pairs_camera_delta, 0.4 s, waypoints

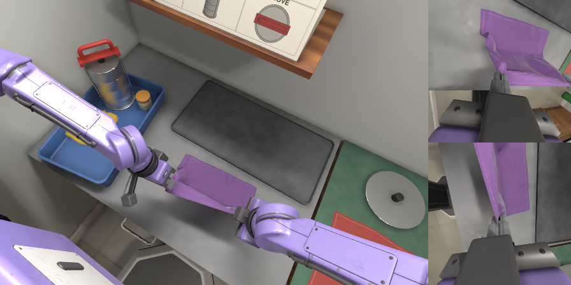R 71 194 648, -20 19 96, 42 -87 27, 6. L -124 111 684, 27 48 83, 86 26 -43, 2. Base. Camera 798, 4 -45 -89

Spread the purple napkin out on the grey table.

R: position x=-17 y=+45 z=+22 rotation rx=+0.6 ry=-0.3 rz=+0.2 grip=-2 | L: position x=-20 y=+44 z=+23 rotation rx=+0.4 ry=-0.3 rz=+0.2 grip=-2 | base forward=+0 left=+0 turn_left=+0.0
